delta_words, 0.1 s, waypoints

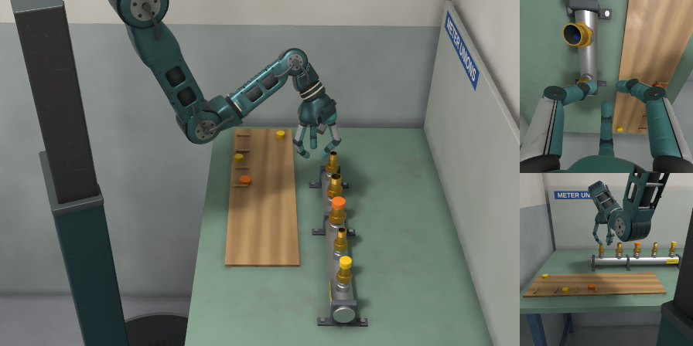R 140 970 1403, 0 100 -1, -89 0 46, 35, tips 0 -26 152, 22 13 153, -22 13 152. Base. Camera 1960, 0 60 80, 100 0 0

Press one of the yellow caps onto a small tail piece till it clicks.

R left 19 down 19 away 74 ccw 13 open 1t500500500i500500500m500500500 B501500500
